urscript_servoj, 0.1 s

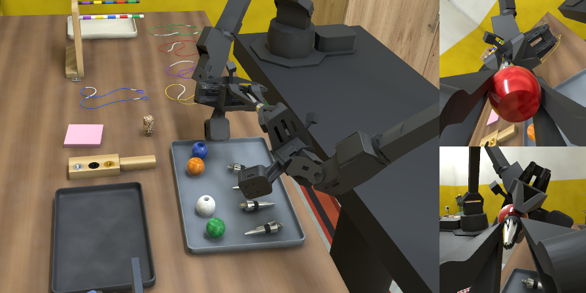R joints 41 39 98 120 79 24, 353 15 178, -19 96 19, 96 15 22, 17. L joints 39 19 122 125 60 -31, 349 52 178, 11 -99 -7, -47 1 -88, 30. Camera 699 801 694, -27 -77 -58, -95 30 6
servoj([0.7155, 0.6767, 1.7104, 2.0925, 1.3772, 0.4221]) # right
rq_move(191) # right
servoj([0.6779, 0.3325, 2.1253, 2.1896, 1.0523, -0.5476]) # left
rq_move(139) # left

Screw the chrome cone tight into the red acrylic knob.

servoj([0.7152, 0.6767, 1.7099, 2.0954, 1.3837, 0.8537]) # right
rq_move(208) # right
servoj([0.6780, 0.3325, 2.1254, 2.2014, 1.0624, -0.9884]) # left
rq_move(155) # left
